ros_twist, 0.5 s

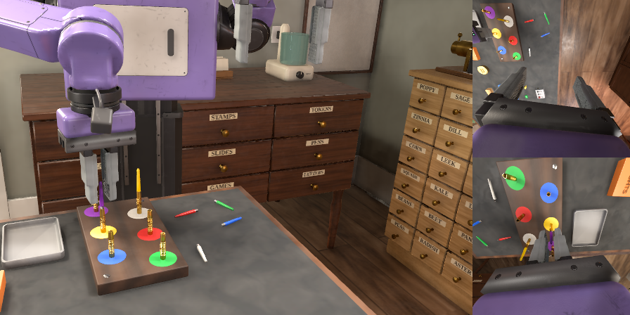R 536 -77 886, 0 0 -100, 32 -95 0, 16. L 563 168 1091, 0 0 -100, 0 100 0, 94. Camera 1166 -35 1179, -91 23 -36, 22 97 5

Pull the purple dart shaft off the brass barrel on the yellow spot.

right_twist: {linear: {x: -0.001, y: 0.001, z: -0.003}, angular: {x: 0.00, y: 0.00, z: -1.31}}
right_gripper: {position: 0.016}
left_twist: {linear: {x: 0.000, y: 0.000, z: 0.000}, angular: {x: 0.00, y: 0.00, z: 0.00}}
left_gripper: {position: 0.094}
